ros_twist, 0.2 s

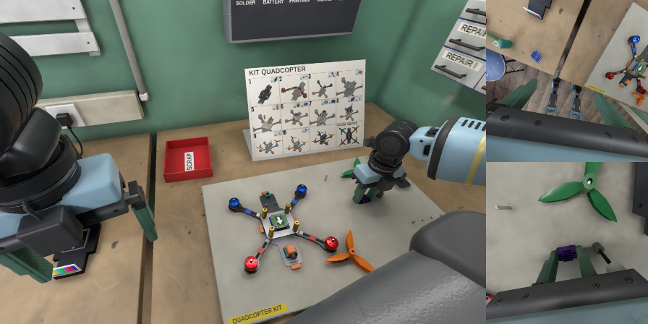R 393 -522 845, 0 0 -100, -19 -98 0, 35. L 360 68 1097, 0 0 -100, 0 -100 0, 110. Base. Head -25 43. Camera 163 -35 1369, 66 -31 -68, -42 -91 0

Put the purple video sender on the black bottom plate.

right_twist: {linear: {x: 0.002, y: 0.004, z: 0.045}, angular: {x: 0.00, y: 0.00, z: 0.00}}
right_gripper: {position: 0.025}
left_twist: {linear: {x: 0.000, y: 0.000, z: 0.000}, angular: {x: 0.00, y: 0.00, z: 0.00}}
left_gripper: {position: 0.110}
cmd_vel: {linear: {x: 0.000, y: 0.000}, angular: {z: 0.00}}
head: {pan: 0.00, tilt: 0.00}
